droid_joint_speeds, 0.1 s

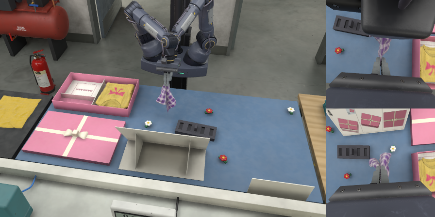R joints -20 44 23 72 -47 69 -128, 564 22 236, 34 0 -94, 0 -100 0, 2. L joints -61 30 -31 107 -27 37 50, 464 22 196, 45 0 -89, 1 -100 0, 4. Torso joints 486. Base. Camera 1776 214 1213, -72 -12 -69, -17 98 0

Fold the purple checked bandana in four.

[0.00, 0.00, 0.00, 0.00, 0.00, 0.00, 0.00, 0.99, 0.03, -0.02, 0.04, -0.01, 0.05, 0.05, -0.04, 1.00, 0.000, 0.000, 0.000, 0.00]
